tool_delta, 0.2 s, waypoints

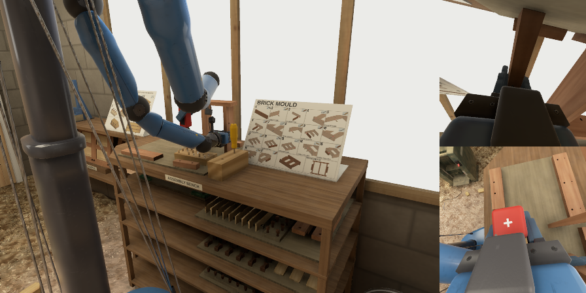R -173 248 1265, -59 71 37, 54 0 84, 46. L 41 349 1341, 55 0 84, -84 0 55, 22. Base. Camera 455, -1 30 95, 100 3 0

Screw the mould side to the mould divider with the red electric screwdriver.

R498500502500500500490 L502501500500501500478 B500500500
